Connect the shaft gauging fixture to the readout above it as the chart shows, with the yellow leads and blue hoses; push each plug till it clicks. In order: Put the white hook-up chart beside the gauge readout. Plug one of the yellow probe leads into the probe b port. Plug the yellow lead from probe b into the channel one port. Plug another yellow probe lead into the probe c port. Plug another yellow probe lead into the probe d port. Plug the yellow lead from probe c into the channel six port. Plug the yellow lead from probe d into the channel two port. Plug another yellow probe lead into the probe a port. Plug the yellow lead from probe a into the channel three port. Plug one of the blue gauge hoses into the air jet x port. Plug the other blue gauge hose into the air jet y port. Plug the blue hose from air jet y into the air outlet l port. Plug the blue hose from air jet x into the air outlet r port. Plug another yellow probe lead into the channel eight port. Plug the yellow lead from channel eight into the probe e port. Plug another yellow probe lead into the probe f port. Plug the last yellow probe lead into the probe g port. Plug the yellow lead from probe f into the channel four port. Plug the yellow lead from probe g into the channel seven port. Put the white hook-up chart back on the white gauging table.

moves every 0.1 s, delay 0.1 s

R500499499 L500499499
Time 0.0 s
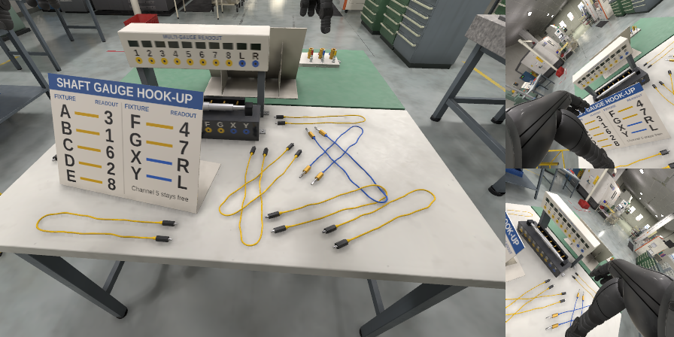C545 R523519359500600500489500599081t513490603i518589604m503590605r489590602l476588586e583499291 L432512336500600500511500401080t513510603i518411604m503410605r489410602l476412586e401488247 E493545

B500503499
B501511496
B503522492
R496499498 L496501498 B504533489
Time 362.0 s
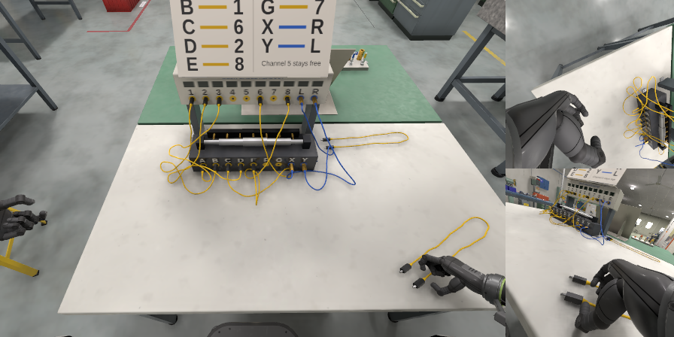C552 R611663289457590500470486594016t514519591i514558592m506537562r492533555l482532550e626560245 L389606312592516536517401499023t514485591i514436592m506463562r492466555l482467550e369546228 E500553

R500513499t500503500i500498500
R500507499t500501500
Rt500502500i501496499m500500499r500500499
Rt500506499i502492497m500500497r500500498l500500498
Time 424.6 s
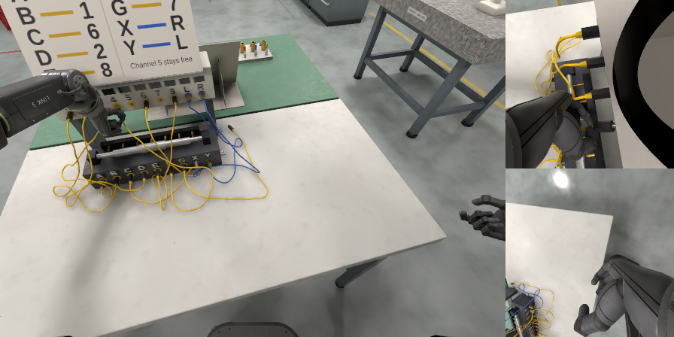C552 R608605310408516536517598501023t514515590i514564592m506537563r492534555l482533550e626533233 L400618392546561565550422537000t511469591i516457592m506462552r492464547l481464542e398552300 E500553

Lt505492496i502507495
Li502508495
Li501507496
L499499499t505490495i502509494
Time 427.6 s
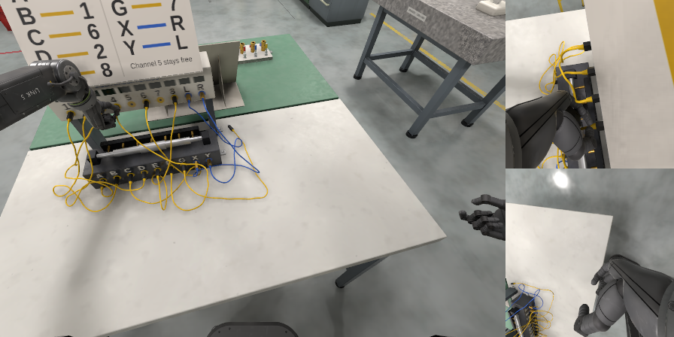C552 R608606310408516536517598501023t514515590i514564592m506537563r492534555l482533550e626533233 L399613390546561565550422537000t512470591i516456590m506462554r492465548l482466544e396549297 E500553

L508499462t501516501i497480501m500501505
L509496455t500512499i498486500m500500505l500501503e470485467
L506485450500500500500t500505500m500500504
L503472449i500498500r500500502l500500501
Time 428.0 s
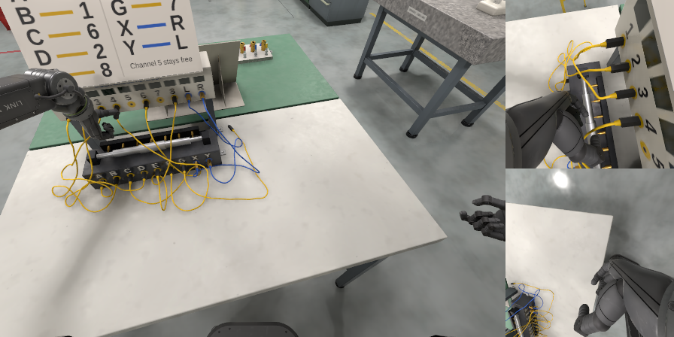C552 R608605310408516536517598501023t514515590i514564592m506537563r492534555l482533550e626533233 L401611378546561565551422537023t514485590i513436591m506463561r492466554l482467549e386544287 E500553

L508459452501499499500l500500501
L518451457503499498500
L533450464504499496500
L545453469505498496500
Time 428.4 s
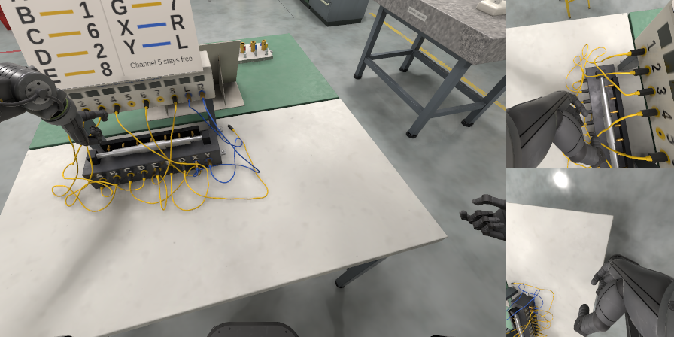C552 R608605310408516536517598501023t514515590i514564592m506537563r492534555l482533550e626533233 L406598365546558567549421536023t514485591i514435591m505464563r492466555l482467550e377539273 E500553

L557466475503498498500
L564479479501498502500e507486511
L564498484497499509500e518483530
L559512488494500514500e528481543
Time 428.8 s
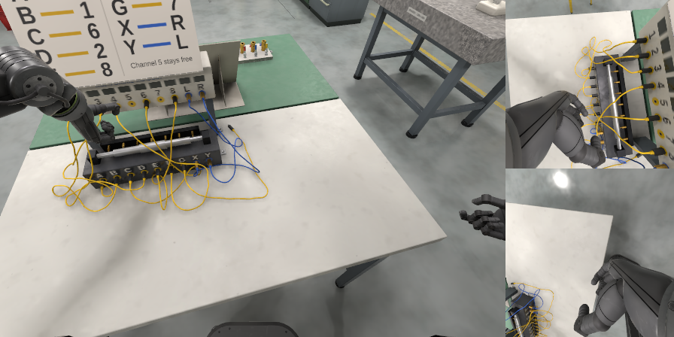C552 R608605310408516536517598501023t514515590i514564592m506537563r492534555l482533550e626533233 L424590358543557570549420535023t514485591i514436591m505464563r492466556l482467550e378536274 E500553

L547521492493500516500e531487545
L534522494493500514500e529492539
L519516496495500510500
hold
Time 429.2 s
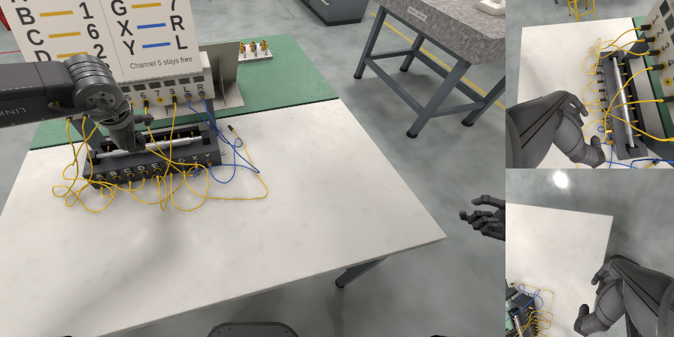C552 R608606310408516536517598501023t514515590i514564592m506537563r492534555l482533550e626533233 L436597356533569565561432541023t514485591i514436591m505464563r492466556l482467550e386533286 E500553

L502503498
hold
hold
hold
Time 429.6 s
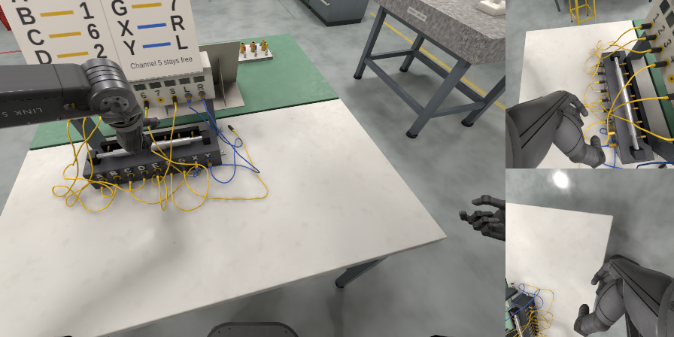C552 R608605310408516536517598501023t514515590i514564592m506537563r492534555l482533550e626533233 L437598356532570564563434541023t514485591i514436591m505464563r492466556l482467550e388533288 E500553

hold
hold
hold
L498500499
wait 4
B505496500
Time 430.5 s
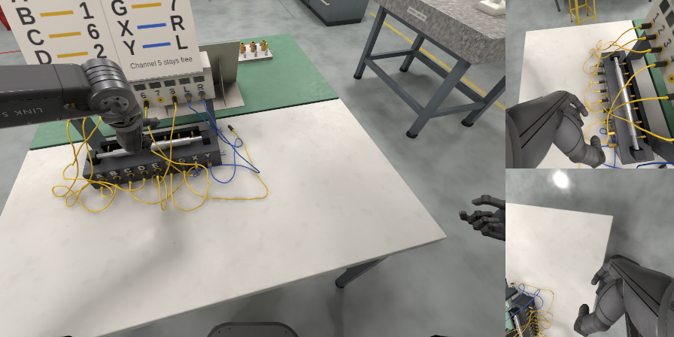C552 R608606310408516536517598501023t514515590i514564592m506537563r492534555l482533550e626533233 L437598356532570564563434541023t514485591i514436591m505464563r492466556l482467550e388533288 E500553

B513490500
B523482501
B532475501
B540469501
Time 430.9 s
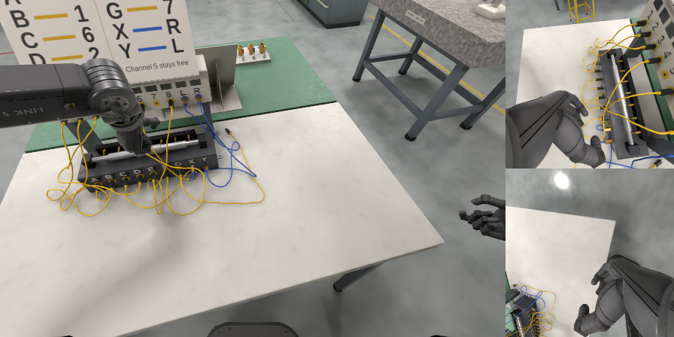C552 R608605311408516536518598502023t514515590i514564592m506537563r492534555l482533550e627533235 L437598356532569564562433541023t514485591i514436591m505464563r492466556l482467550e389533290 E500553

B546464500
B550460500
L500499499 B553458501
B554457501
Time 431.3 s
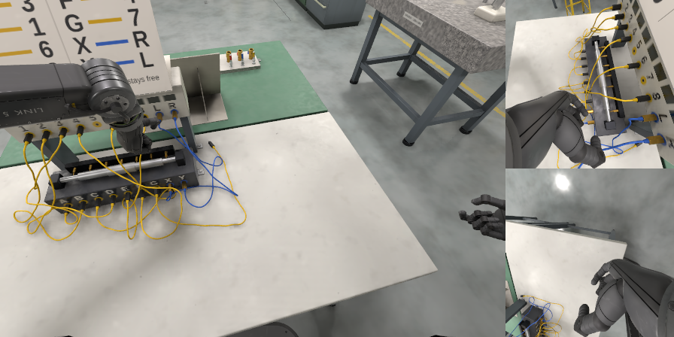C552 R608606310408516536517598501023t514515590i514564592m506537563r492534555l482533550e626533233 L437598356532570564563434541023t514485591i514436591m505464563r492466556l482467550e388533288 E500553

B553458501
B550460501
B546464501
B540469500
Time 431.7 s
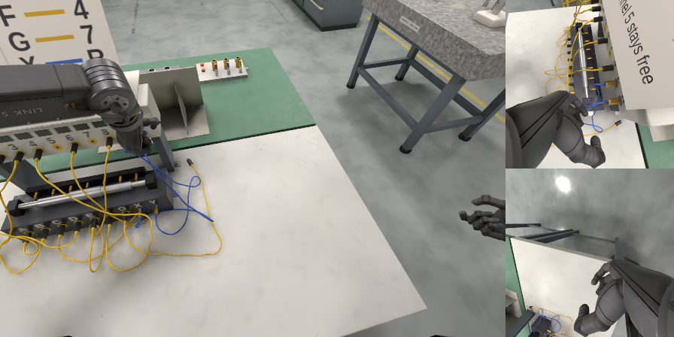C552 R608606310408516536517599501023t514515590i514564592m506537563r492534555l482533550e625533232 L437598355532570564563434541023t514485591i514436591m505464563r492466556l482467550e387532287 E500553

B532475500
B524481500
B514489500
hold
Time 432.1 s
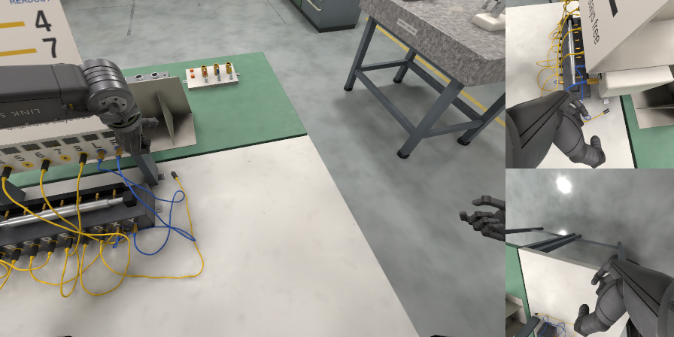C552 R607606309408516536517599501023t514515590i514564592m506537563r492534555l482533550e625532231 L436598355532570564563434541023t514485591i514436591m505464563r492466556l482467550e386532286 E500553

hold
hold
hold
hold
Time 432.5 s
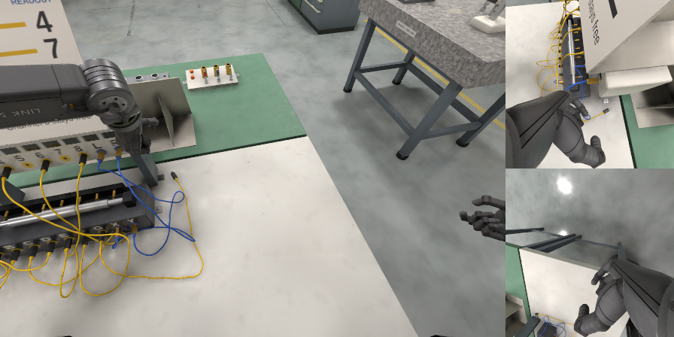C552 R608605310408516536518598501023t514515590i514564592m506537563r492534555l482533550e627533234 L437597356532570564562434541023t514485591i514436591m505464563r492466556l482467550e388533288 E500553

L506508502498500504500
L510516500496500508500
L514527498493500513500e532495531
L516534499492500516500e543496538
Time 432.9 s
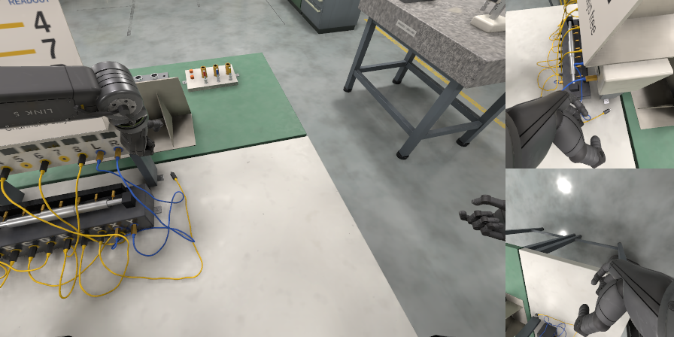C552 R608606310408516536517598501023t514515590i514564592m506537563r492534555l482533550e626533233 L439602356527574561567439543023t514485591i514436591m505464563r492466556l482467550e392533292 E500553

L516544501490500519500e553497542
L514551503489500520500e560507543
L510558505488499521500e563520541
L505562506489499521500e561531535
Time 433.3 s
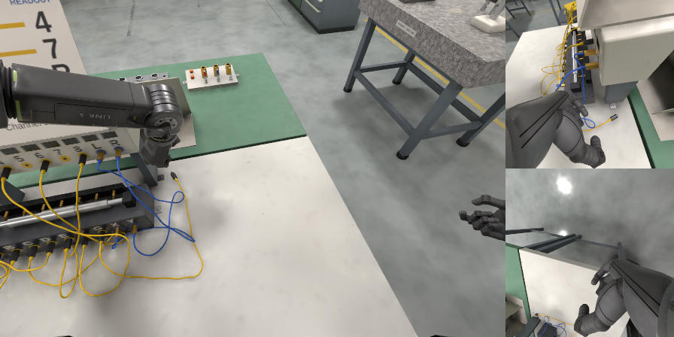C552 R608606310408516536517598501023t514515590i514564592m506537563r492534555l482533550e626533233 L443617357510585552577460549023t514485591i514436591m505464563r492466556l482467550e409534305 E500553

L498566506490499519500
L492567507492500517500
L486565507494500513500
L482562507496500509500
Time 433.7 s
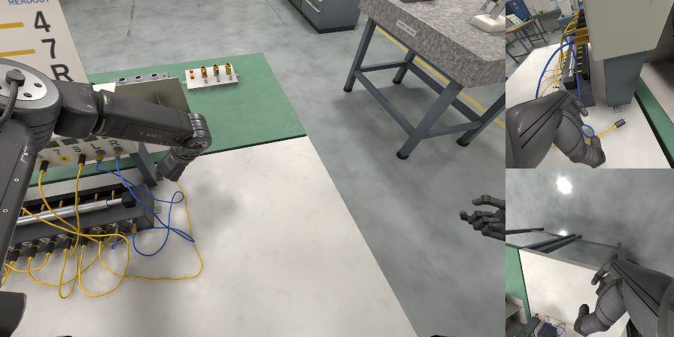C552 R608605310408516536517598501023t514515590i514564592m506537563r492534555l482533550e626533232 L441638359492590543583481553023t514485591i514436591m505464563r492466556l482467550e425548313 E500553

L481554505
L482544504499500502500
L487528502
hold
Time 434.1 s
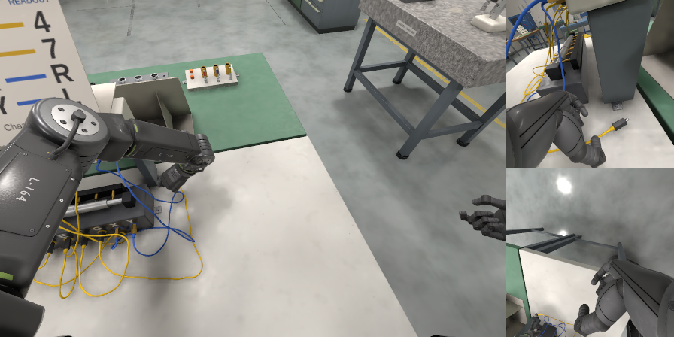C552 R608605310408516536517598501023t514515590i514564592m506537563r492534555l482533550e626533232 L436654361488591541583486554023t514485591i514436591m505464563r492466556l482467550e430561313 E500553

hold
hold
L498500499
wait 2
L496503505t500495500i500505500
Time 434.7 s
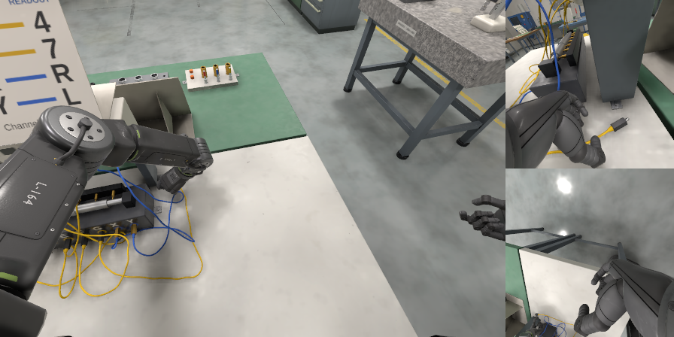C552 R608605310408516536517598501023t514515590i514564592m506537563r492534555l482533550e626533233 L435655361488591541583486554023t514485591i514436591m505464563r492466556l482467550e429562312 E500553

L494507511500499500500
L493514516500498500500i500505500
L493520517500497500500i501505500e519534494
L494523513t501498500i501505500e518537491
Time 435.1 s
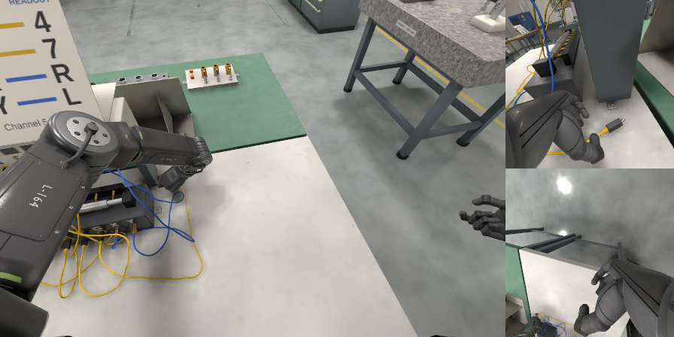C552 R608605310408516536517598501023t514515590i514564592m506537563r492534555l482533550e626533233 L434658365488591540582486555016t514481591i514441592m505464563r492466556l482467550e433567312 E500553

L495523507i501505500e516534490
L497517502t500497500i500505500
Lt500497500i500505500
Lt500497500i500505500
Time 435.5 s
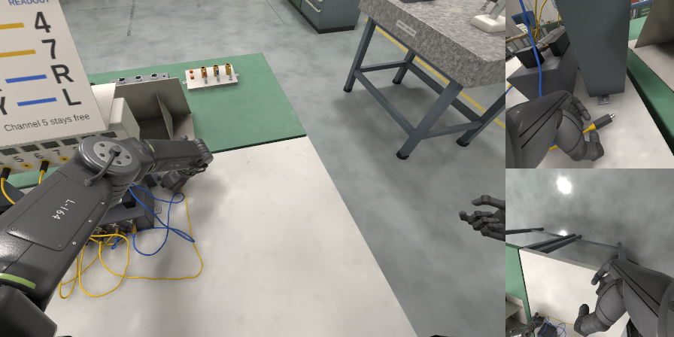C552 R608606310408516536517598501023t514515590i514564592m506537563r492534555l482533550e626533233 L433664367487591540581487556010t514478591i515447591m505464563r492466556l482467550e437576309 E500553

R499499499 Lt500497500i500504501
Lt500496499i500504501
Li500504501
Lt500496499i500503501
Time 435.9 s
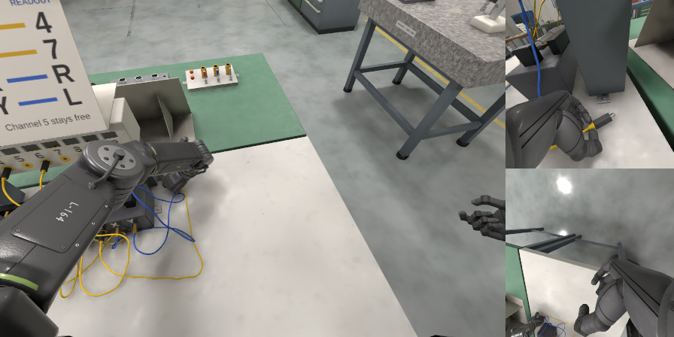C552 R608606310408516536517598501023t514515590i514564592m506537563r492534555l482533550e626533233 L433665368487591540582487556003t514474591i516453591m505464563r492466556l482467550e437576310 E500553

Lt500497500i500503501
Lt500501500i500499501
L499500499t501495498i501504498m500500499r500500499l500500499
L499494499t502489495i502509495m500500497r500500497l501500498
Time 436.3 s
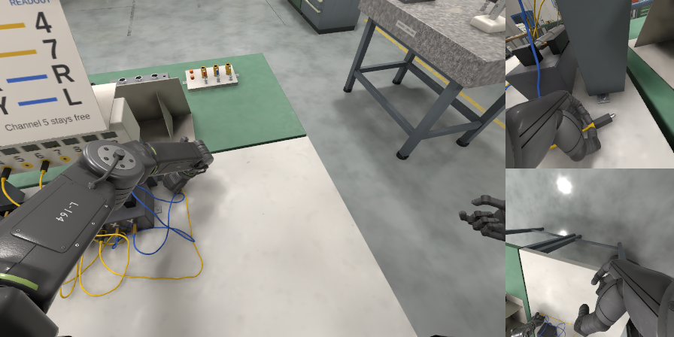C552 R608606310408516536517598501023t514515590i514564592m506537563r492534555l482533550e626533233 L433665368487591540582487556001t514473591i516455591m505464563r492466556l482467550e437576310 E500553

L499487499t502486493i502512493
L499480499t501489495i502510495m500500497l501500498
L499477498t501493497i501506497m500500497r500500498l500500498
L499482498t501494498i501505498r500500498
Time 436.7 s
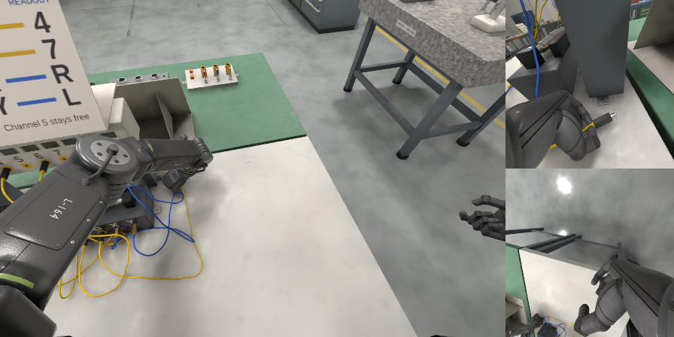C552 R608606310408516536517598501023t514515590i514564592m506537563r492534555l482533550e626533232 L433661367487591541582486556000t514471590i516457591m505464559r492466553l483467548e434571310 E500553

Lm500500497r500500498l500500498
Lt501493497i501506497r500500498
Lm500500497r500500498l500499498
hold
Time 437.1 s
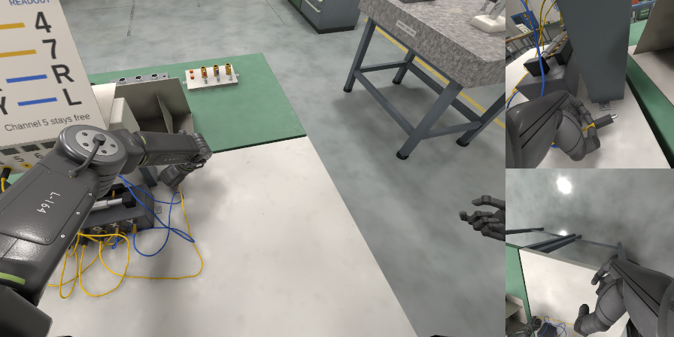C552 R608606310408516536517598501023t514515590i514564592m506537563r492534555l482533550e626533233 L433658367487591540582486556000t514471591i516456591m505463556r492467550l482467546e432569311 E500553

Lm500500498r500499498l500499498
hold
hold
L509492499m500499499r499499499l500499499
L520485499
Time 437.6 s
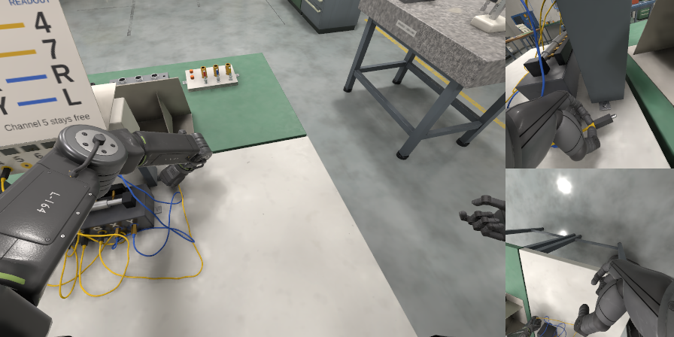C552 R608606310408516536517598501023t514515590i514564592m506537563r492534555l482533550e626533233 L433658367487591540582486556000t514471591i516456591m505463554r492466548l482466544e432569311 E500553

L533475498
L542469496500500499500
L548464493501502496500
L551460489501503493500t501491496i501507496r500499499e507467508
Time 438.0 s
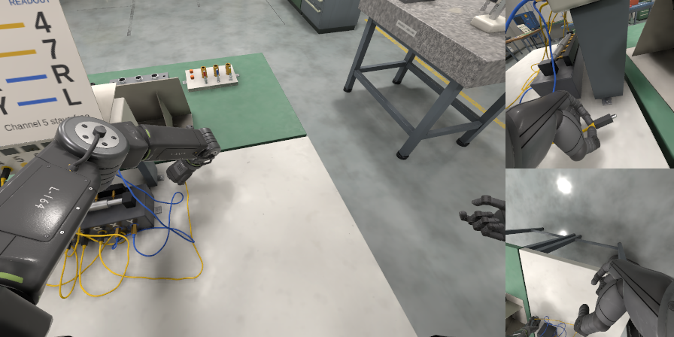C552 R608606310408516536517598501023t514515590i514564592m506537563r492534555l482533550e626533233 L443650367488591541582486556000t514471591i516456591m505462553r491465547l482465543e435563313 E500553

L551459484501505490500t502490495i502509495e501461506
L551458479500505488500t502489494i502510494e502456505
L549459473498505485500t502487493i503511493e498456503
L546460467497505484500t502486492i503512492e498452500
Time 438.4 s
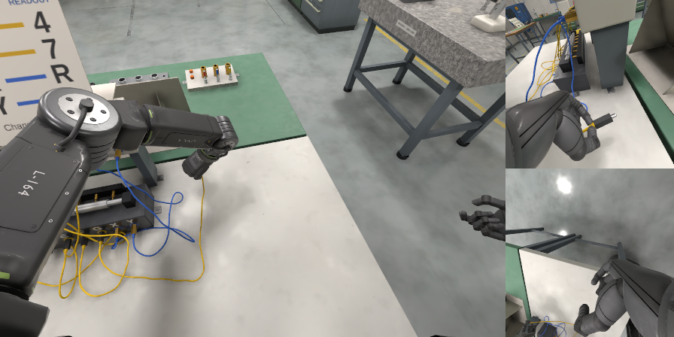C552 R608605310408516536517598501023t514515590i514564592m506537563r492534555l482533550e626533232 L460638362499591542582477552000t514471591i516457591m505462553r491464547l482465543e435550315 E500553

L543462462496505482500t502485492i503513491e494456498
L541464457495506482500e495456496
L538466453494505481500e490462494
L536468449494505481500
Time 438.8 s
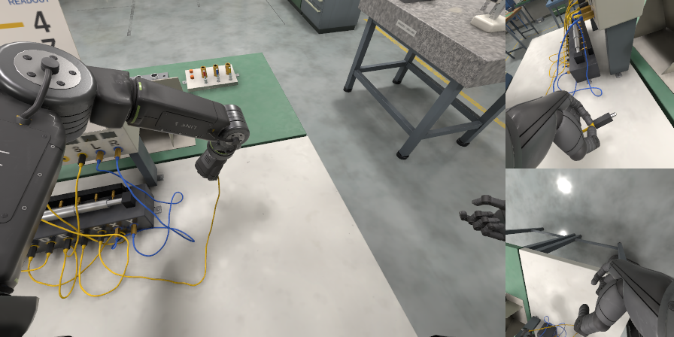C552 R608605310408516536517598501023t514515590i514564592m506537563r492534555l482533550e626533232 L475626351518590539580464548000t514470591i516457591m505462553r491464547l482465543e433536314 E500553

L534471446495504481500
L533473444496505482500
L532475442498505482500e480490493
L531477441500505482500
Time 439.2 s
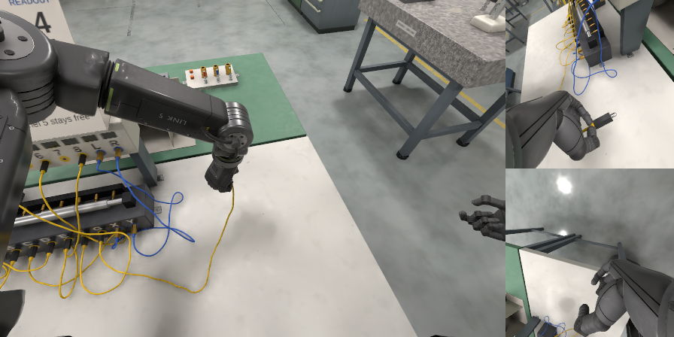C552 R608606310408516536517598501023t514515590i514564592m506537563r492534555l482533550e626533233 L486617334537587533574451546000t514470591i516457591m505462553r491464547l482465543e428529312 E500553

L530480441504505481500
L529482444508505481500
L526486454512506482500
L523491465514506484500
